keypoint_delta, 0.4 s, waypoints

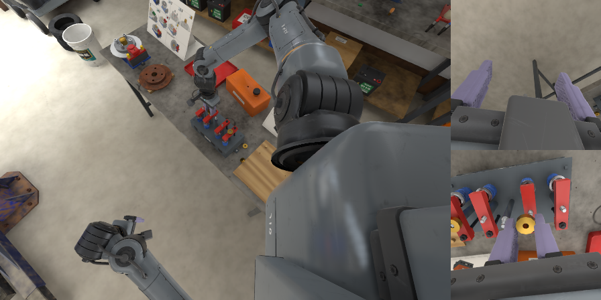R -73 811 538, 0 100 0, -73 0 68, 27. L -301 718 -23, 0 100 0, 9 0 100, 94. Base. Head -85 68. Camera 1019, 0 93 38, 100 0 0

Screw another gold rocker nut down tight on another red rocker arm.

R496516508483499521518499481 L500500500
